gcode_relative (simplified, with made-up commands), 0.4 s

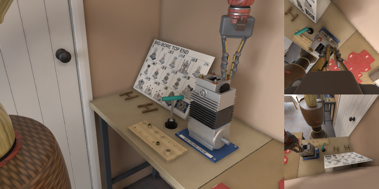R 706 -287 287, 0 0 -100, 44 -90 0, 12. Base. Camera -58 -507 562, 71 55 -44, 61 -79 0

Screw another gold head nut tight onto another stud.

G91 G1 X0.1 Y0.0 Z-0.1 A-0.3 B0.3 C-50.1 S7.0
